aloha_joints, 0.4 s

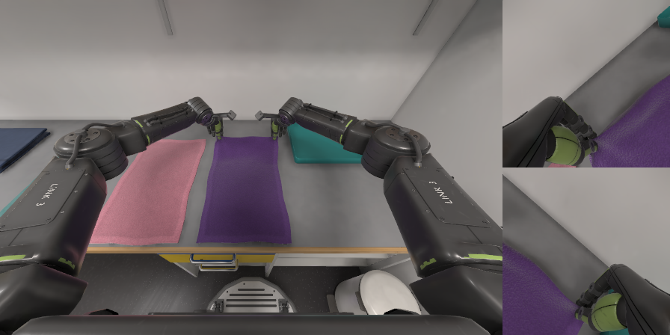R joints 85 16 -96 53 63 -49 44, 708 -104 872, 5 1 -100, 99 9 6, 0, tips 16 37 126, 22 52 126, 7 53 127, -13 47 122, -28 48 109. L joints 85 21 -96 56 64 -47 42, 709 142 874, 6 -1 -100, -99 8 -6, 0, tips 16 -37 125, 22 -51 126, 5 -50 126, -13 -48 121, -27 -49 109. Torso joints 381. Base. Head 0 49. Camera 103 0 1347, 66 0 -75, 0 -100 0
[1.480, 0.370, -1.670, 0.970, 1.121, -0.826, 0.735, 0.00, 0.016, -0.037, 0.125, 0.022, -0.051, 0.126, 0.005, -0.050, 0.126, -0.013, -0.048, 0.121, -0.027, -0.049, 0.109, 1.478, 0.286, -1.672, 0.930, 1.102, -0.847, 0.775, 0.00, 0.016, 0.037, 0.126, 0.022, 0.052, 0.126, 0.007, 0.053, 0.127, -0.013, 0.047, 0.122, -0.028, 0.048, 0.109, 0.381, 0.000, 0.000, 0.000, -0.001, 0.849]

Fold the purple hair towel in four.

[1.567, 0.491, -1.655, 1.219, 1.084, -0.912, 0.823, 0.00, 0.022, -0.085, 0.096, 0.018, -0.025, 0.112, 0.005, -0.035, 0.118, -0.013, -0.047, 0.121, -0.027, -0.050, 0.109, 1.582, 0.400, -1.694, 1.188, 1.073, -0.921, 0.894, 0.00, 0.022, 0.086, 0.096, 0.018, 0.024, 0.111, 0.005, 0.038, 0.118, -0.013, 0.047, 0.122, -0.028, 0.049, 0.109, 0.381, 0.000, 0.000, 0.000, 0.001, 0.849]
